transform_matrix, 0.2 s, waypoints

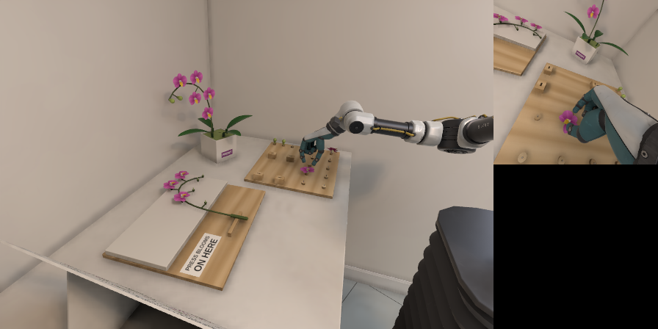R 484 -463 872, 5 19 -98, 97 -25 0, 12, tips 15 28 124, 15 66 125, 6 44 74, -10 40 66, -21 39 60. Base. Camera 392 485 1333, 30 -84 -46, -94 -34 2
matrix: 0.243 0.969 0.053 0.484 0.949 -0.248 0.194 -0.463 0.201 0.003 -0.980 0.872; gripper: 0.012; thumb: 0.015 0.028 0.124; index: 0.015 0.066 0.125; middle: 0.006 0.044 0.074; ring: -0.010 0.040 0.066; little: -0.021 0.039 0.060
base: 0.000 0.000 0.000

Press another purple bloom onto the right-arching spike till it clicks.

matrix: 0.404 0.911 0.087 0.482 0.902 -0.412 0.130 -0.460 0.154 0.026 -0.988 0.873; gripper: 0.013; thumb: 0.015 0.027 0.124; ring: -0.010 0.040 0.065; little: -0.021 0.039 0.059
